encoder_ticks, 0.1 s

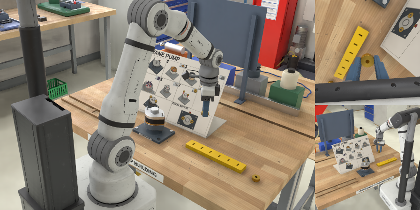R joints -1 16 112 0 52 -129, 522 7 1008, 0 -1 -100, 76 65 0, 27. Torso joints 481. Base. Camera -474 -720 1675, 63 62 -47, 72 -70 3
2036,2226,3321,2043,2642,578,27,481,0,0,2048

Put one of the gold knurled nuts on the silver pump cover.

1961,2193,3360,2053,2638,556,0,481,0,0,2048
